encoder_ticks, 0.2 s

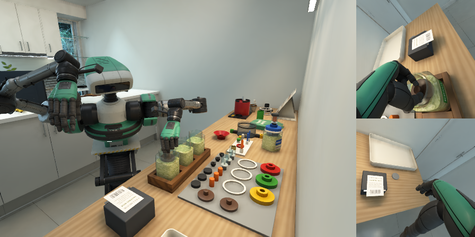R joints 137 41 -80 105 -92 97 -116, 499 -95 320, 0 0 -100, 100 0 0, 96, tips 15 -12 123, 21 106 124, 4 106 125, -13 107 122, -28 104 102. L joints 118 86 -87 132 91 -65 16, 453 226 138, 1 0 -100, -84 54 0, 6, tips 16 -32 123, 16 -61 124, 6 -45 63, -10 -43 55, -22 -42 51. Torso joints 144. Base. Camera 1147 64 491, -92 28 -27, 29 96 -1
3612,2513,1133,3247,1005,3154,729,96,15,-12,123,21,106,124,4,106,125,-13,107,122,-28,104,102,3393,3023,1059,3550,3088,1303,2231,6,16,-32,123,16,-61,124,6,-45,63,-10,-43,55,-22,-42,51,144,0,0,2048

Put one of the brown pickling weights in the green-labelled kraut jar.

3612,2513,1133,3246,1005,3154,728,96,15,-12,123,21,106,124,4,106,125,-13,107,122,-28,104,102,3397,3016,1065,3543,3095,1294,2232,21,16,-22,124,15,-73,126,6,-45,63,-10,-44,55,-21,-41,51,144,0,0,2048
